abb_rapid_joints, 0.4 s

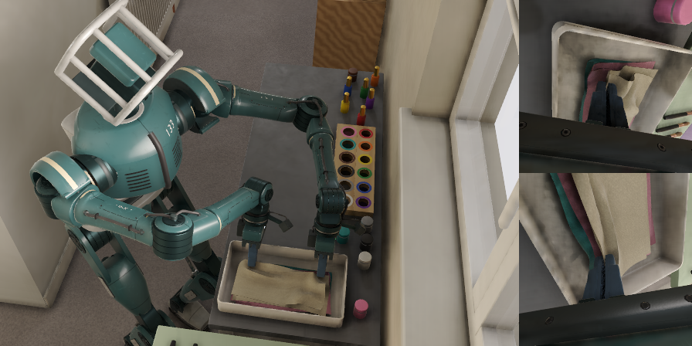R joints 96 -12 -110 86 -92 90 66, 387 63 49, 20 -34 -92, 47 -79 40, 2. L joints 73 44 -81 90 83 -65 -105, 543 161 45, 20 -34 -92, 48 -79 39, 2. Torso joints 367. Base. Camera 987 -597 1399, -44 50 -75, 75 66 0
T_ROB_R: MoveAbsJ [95.6,-11.8,-110.4,85.6,-92.3,90.4,66.0], vmax, fine, tool0;
T_ROB_R: g_MoveTo 2.3;
T_ROB_L: MoveAbsJ [72.7,44.0,-80.7,90.3,83.3,-64.9,-104.5], vmax, fine, tool0;
T_ROB_L: g_MoveTo 1.9;
Set_torso [367.5];
Set_base [0.0,0.0,0.0];

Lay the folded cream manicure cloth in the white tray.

T_ROB_R: MoveAbsJ [94.9,-14.2,-111.3,83.9,-92.8,91.0,67.0], vmax, fine, tool0;
T_ROB_R: g_MoveTo 0.0;
T_ROB_L: MoveAbsJ [71.3,46.2,-80.3,91.9,83.2,-62.7,-105.3], vmax, fine, tool0;
T_ROB_L: g_MoveTo 0.2;
Set_base [0.0,0.1,0.0];
